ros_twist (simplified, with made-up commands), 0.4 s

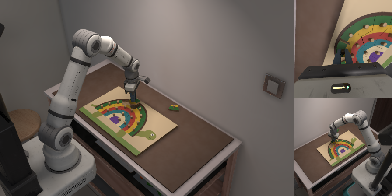R 575 93 874, 0 -1 -100, -88 -47 0, 11. Base. Camera -346 -1012 2068, 52 57 -64, 72 -70 -3

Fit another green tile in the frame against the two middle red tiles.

twist: {linear: {x: 0.001, y: 0.000, z: -0.057}, angular: {x: 0.00, y: 0.00, z: 0.00}}
gripper: {position: 0.000}
cmd_vel: {linear: {x: 0.000, y: 0.000}, angular: {z: 0.000}}
